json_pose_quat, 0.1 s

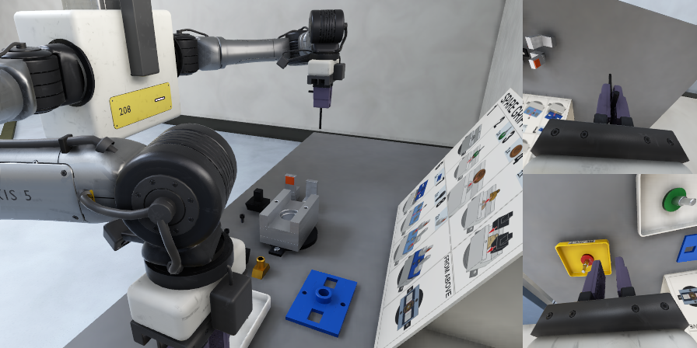R 548 -486 105, 0 0 -100, 4 100 0, 20. L 470 200 186, 0 0 -100, 0 100 0, 5. Base. Camera 701 -684 390, -38 83 -40, 91 40 -2
{"right": {"position": [0.548, -0.486, 0.105], "rotation": [0.000, -0.018, -1.000, 0.002], "gripper": 0.020}, "left": {"position": [0.470, 0.200, 0.186], "rotation": [0.001, -0.002, 1.000, 0.000], "gripper": 0.005}, "base": [0.000, 0.000, 0.000]}

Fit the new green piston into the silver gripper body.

{"right": {"position": [0.527, -0.440, 0.104], "rotation": [0.002, -0.019, -1.000, 0.000]}, "left": {"position": [0.471, 0.200, 0.186], "gripper": 0.000}}
